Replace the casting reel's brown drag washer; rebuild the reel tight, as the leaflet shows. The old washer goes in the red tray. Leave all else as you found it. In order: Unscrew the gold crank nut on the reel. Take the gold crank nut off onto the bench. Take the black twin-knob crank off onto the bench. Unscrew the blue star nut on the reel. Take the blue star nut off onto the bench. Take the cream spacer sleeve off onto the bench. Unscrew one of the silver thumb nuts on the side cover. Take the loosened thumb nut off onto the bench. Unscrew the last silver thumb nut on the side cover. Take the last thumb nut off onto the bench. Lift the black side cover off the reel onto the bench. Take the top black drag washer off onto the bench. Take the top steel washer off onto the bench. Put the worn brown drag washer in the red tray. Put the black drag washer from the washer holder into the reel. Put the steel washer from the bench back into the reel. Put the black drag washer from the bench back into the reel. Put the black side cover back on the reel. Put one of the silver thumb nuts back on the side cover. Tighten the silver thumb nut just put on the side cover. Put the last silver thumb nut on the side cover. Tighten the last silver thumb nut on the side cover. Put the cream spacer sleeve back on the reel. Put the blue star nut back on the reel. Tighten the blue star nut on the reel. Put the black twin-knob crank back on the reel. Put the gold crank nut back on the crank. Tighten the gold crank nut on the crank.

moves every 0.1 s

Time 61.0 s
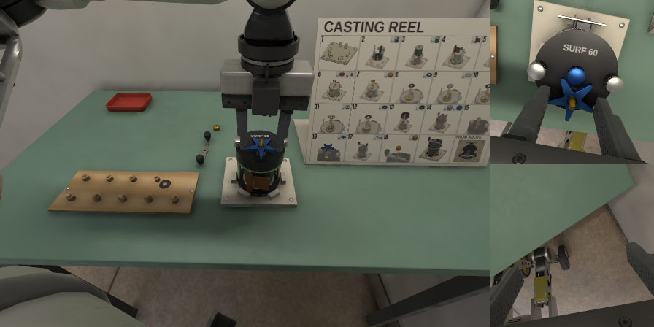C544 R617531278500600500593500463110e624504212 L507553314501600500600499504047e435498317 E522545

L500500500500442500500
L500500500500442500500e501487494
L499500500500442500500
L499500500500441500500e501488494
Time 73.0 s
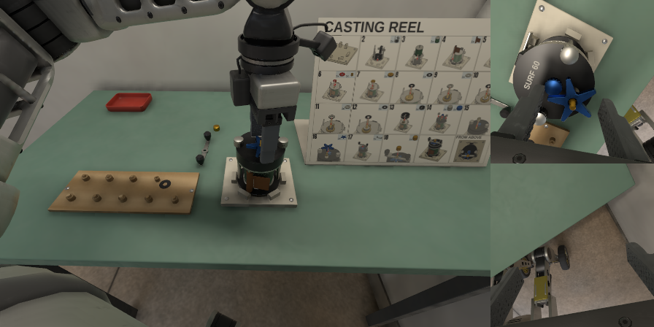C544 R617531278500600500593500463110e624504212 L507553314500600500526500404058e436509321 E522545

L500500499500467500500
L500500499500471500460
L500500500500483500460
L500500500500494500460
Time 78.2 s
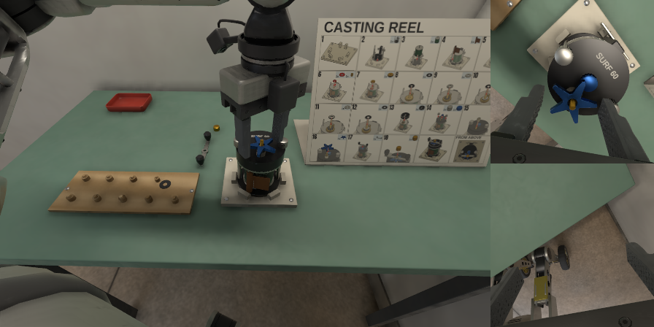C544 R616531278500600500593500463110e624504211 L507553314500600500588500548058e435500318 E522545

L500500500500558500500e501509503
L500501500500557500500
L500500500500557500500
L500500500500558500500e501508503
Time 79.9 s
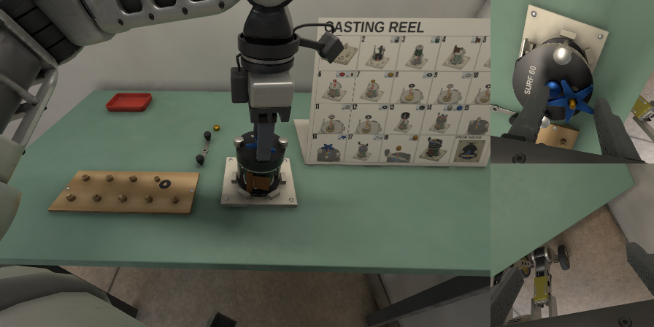C544 R617531278500600500593500463110e624504211 L507553314500600500505500400048e436510322 E522545

L500500500500500500490
L500500500500496500490
L500500500500475500490e499493498
L500500500500454500500
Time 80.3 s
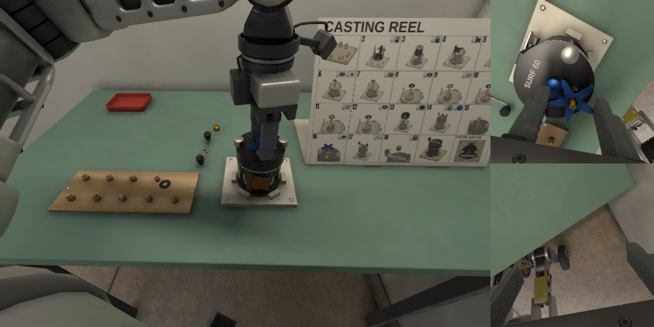C544 R617531278500600500593500463110e624504212 L507552314500600500531500405047e436509321 E522545

L500500500500444500500
L500500500500442500500e499490497
L500500500500442500500
L500500500500442500500
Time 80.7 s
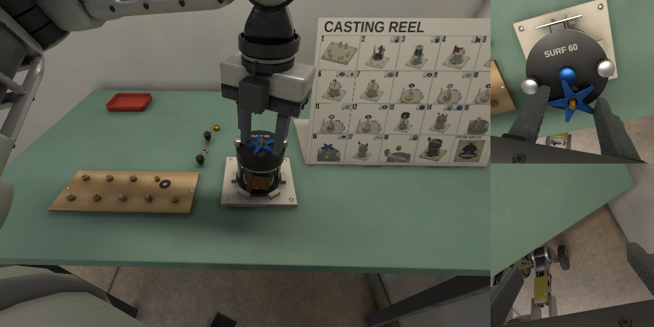C544 R617531278500600500593500463110e624504212 L507552314500600500592500462047e436505320 E522545

L500500500500442500500e499491497
L500500500500442500500
L500500500500442500500e499489496
L500500500500442500500
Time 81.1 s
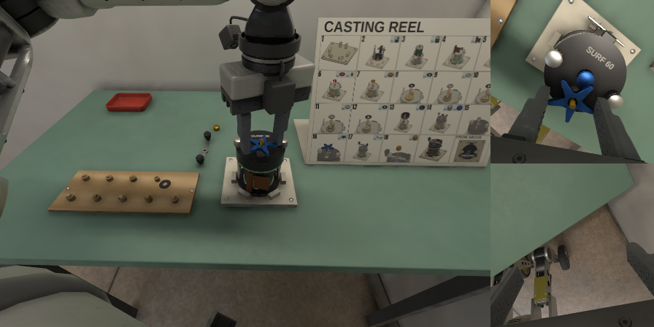C544 R616531278500600500593500463110e624504212 L507552313500600500593500537047e435501319 E522545

L500500500500442500500
L500500500500442500500e499488495
L500500500500442500500
L499500500500442500500
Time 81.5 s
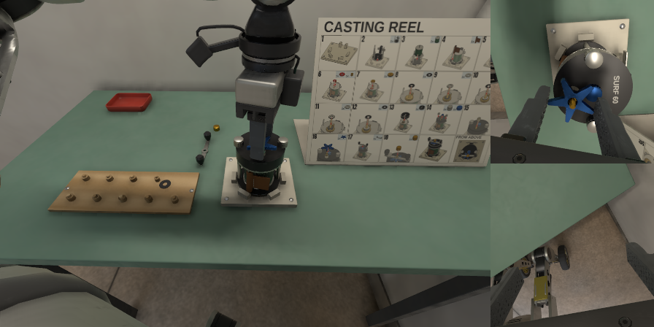C544 R616531278500600500593500463110e624504212 L507552314500600500521500598047e435496317 E522545

L499500500500442500500e500488494
L499500500500442500500
L500500500500442500500
L500500500500442500500e502486493
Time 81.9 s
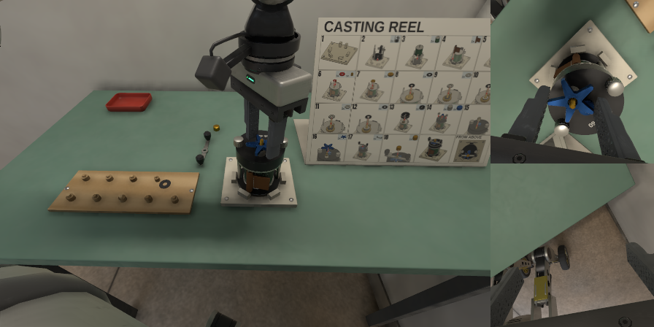C544 R617531278500600500593500463110e624504212 L507552314500600500438500578047e435492315 E522545

L499500500500442500500
L499500500500442500500
L499500500500442500500e503486491
L500500500500442501500
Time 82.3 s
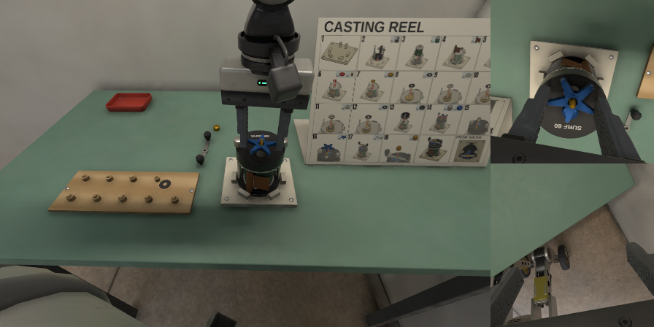C544 R617531278500600500593500463110e624504212 L507552314500600500400500502047e436486311 E522545

L500500499500442500500e504484490
L499500499500442500500
L500500499500442500500e505484488
L500500500499446500511
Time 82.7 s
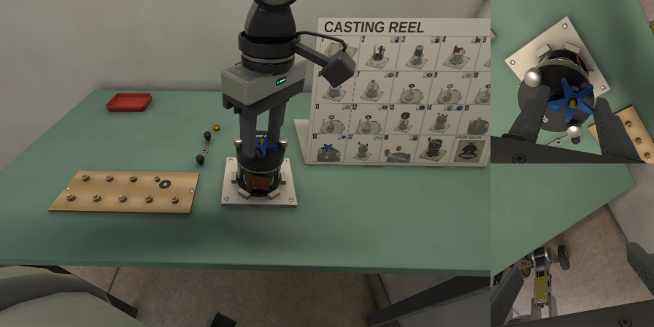C544 R617531278500600500593500463110e624504211 L507552314500600500434500425047e438479306 E522545

L500500500499466500500
L500500500
hold
L500500500500504500500
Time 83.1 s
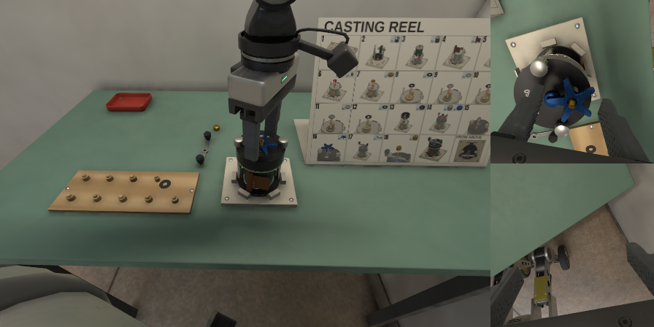C544 R617531278500600500593500463110e624504212 L507552314500600500450500414058e438477305 E522545

L500500500500525500500e498505504
L500500500500546500500
L500500500500556500500
L500500500500558500500e496514510
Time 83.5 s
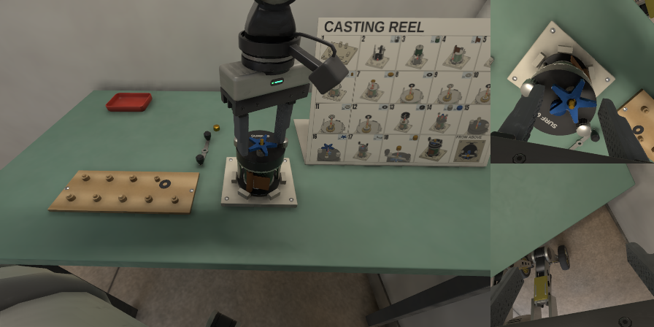C544 R617531278500600500593500463110e624504212 L507552314500600500406500465058e437482308 E522545

L500500500500558500500
L500500500500558500500
L500500500500558500500e498513508
L500500500500558500500
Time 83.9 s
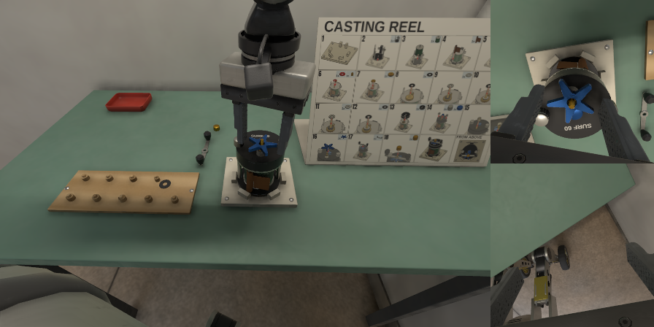C544 R617531278500600500593500463110e624504211 L507552314500600500408500540058e436488312 E522545

L500500500500558500500e499512507
L500501500500558500500
L500500500500558500500e499511506
L500500500500558500500
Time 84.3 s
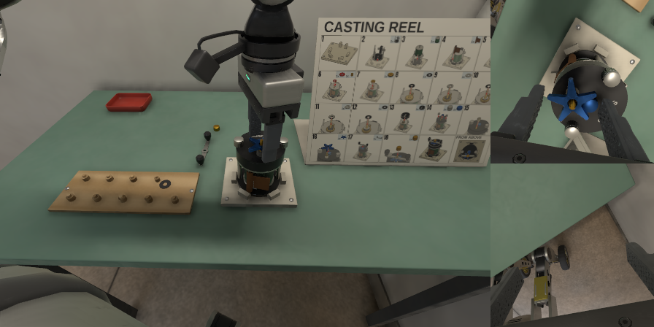C544 R617531278500600500593500463110e624504211 L507552313500600500472500596058e435493315 E522545

L500500500500557500500
L500500500500557500500e500510504
L500500500500558500500
L500500500500558500500e501509504
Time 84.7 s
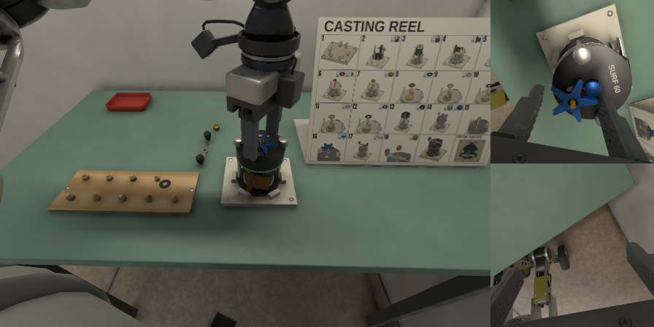C544 R617531278500600500593500463110e624504212 L507552313500600500564500577058e435498318 E522545

L500500500500558500500
L500500500501558500500
L500501500501558500500e501509503
L500500500500558500500
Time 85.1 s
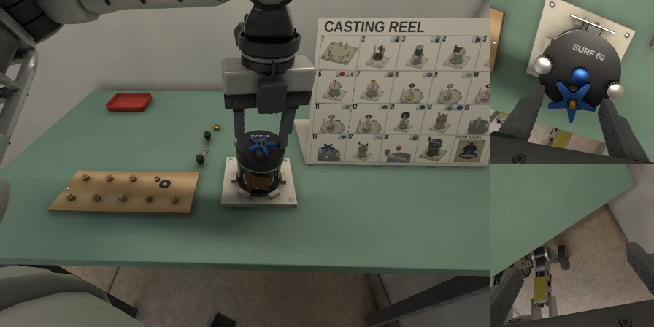C544 R617531278500600500593500463110e624504212 L507552314500600501600500499058e435503319 E522545

L500500500500558500500e501508503
L500500500500558500500
L500500500500558500500
L500500500500558500500e502508502
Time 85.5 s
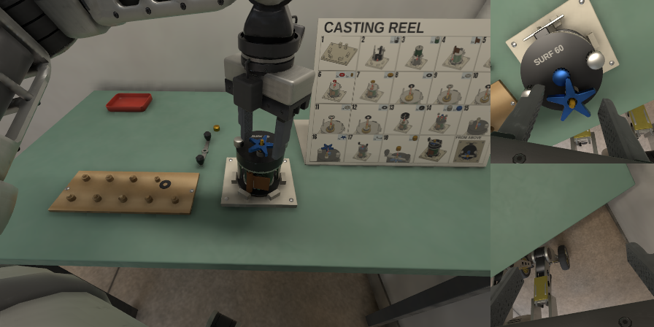C544 R617531278500600500593500463110e624504211 L507552314500600500563500423058e436507321 E522545

L500500500500558500500
L500500500500554500500
L500500500500534500500e501503501
hold
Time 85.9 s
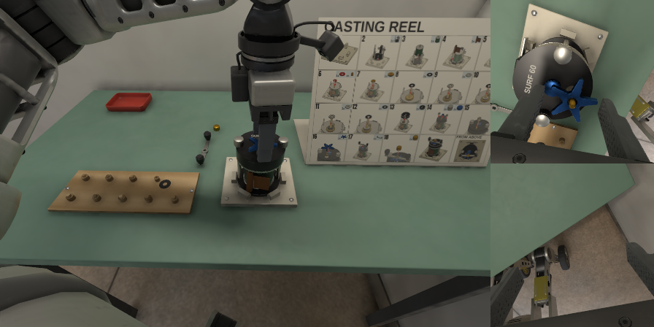C544 R616531278500600500593500463110e624504212 L507552314500600500506500400058e436510322 E522545

L500500500
hold
L500500500500497500500
L500500500500484500500
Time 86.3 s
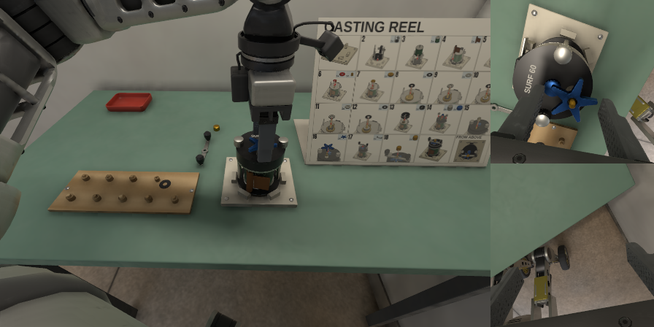C544 R616531278500600500593500463110e624504212 L507552314500600500510500401058e436510321 E522545

L500500500500470500500
L500500500500466500500
L500500500500469500460e499493498
L500500500500482500460
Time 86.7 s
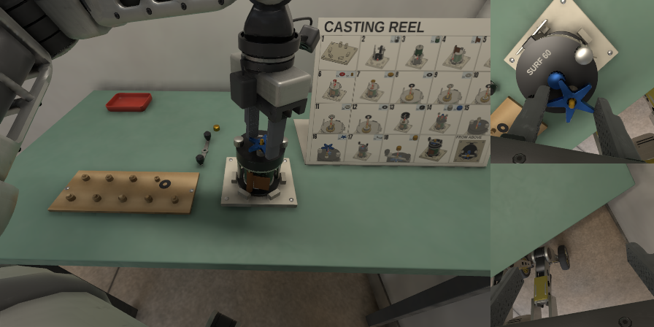C544 R617531278500600500593500463110e624504212 L507552314500600500554500416048e436508321 E522545

L500500500500494500460
L500500500500499500490
L500500500500496500490
L500500500500476500490
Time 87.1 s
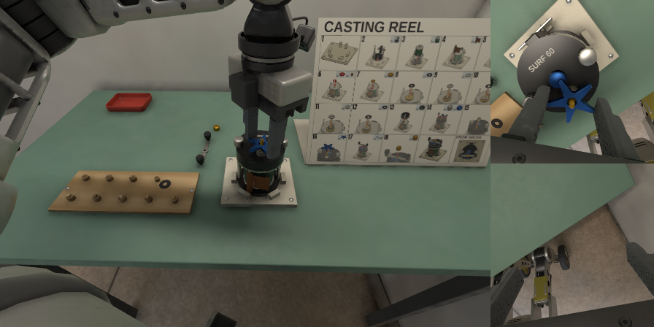C544 R617531278500600500593500463110e624504212 L507552314500600500561500421048e436507321 E522545

L500500500500454500500
L500500500500445500500e499490497
L500500500500443500500
L499500500500442500500
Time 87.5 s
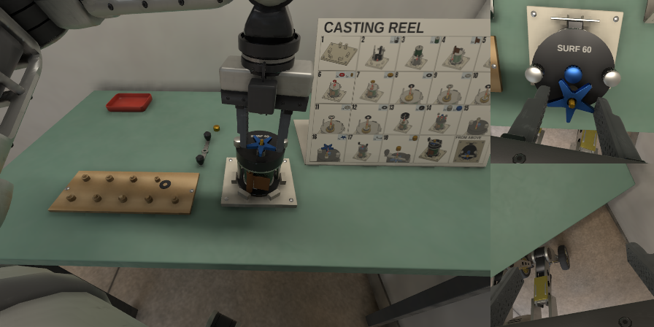C544 R617531278500600500593500463110e624504212 L507552314500600500600500491048e435504320 E522545

L499500500500442500500e499490496
L499500500500442501500
L500500500500442501500e500488496
L499500500500442500500
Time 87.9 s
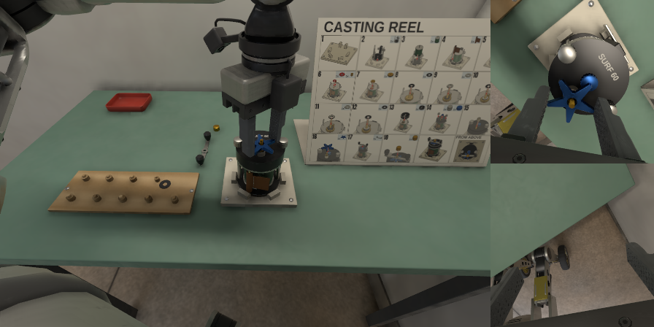C544 R616531278500600500593500463110e624504212 L507552314500600500570500571048e435500318 E522545

L499500500500443500500e499489495
L499500500499443500500
L500500500499442500500e501489495
L500500500500442501500
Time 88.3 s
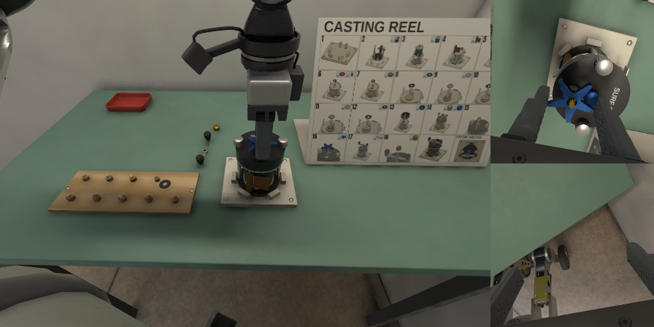C544 R617531278500600500593500463110e624504212 L507552314500600500491500600048e435495316 E522545

L500500499500442500500e501487494
L499500499500442500500
L500500499500443500500e501488493
L500500500499443500500
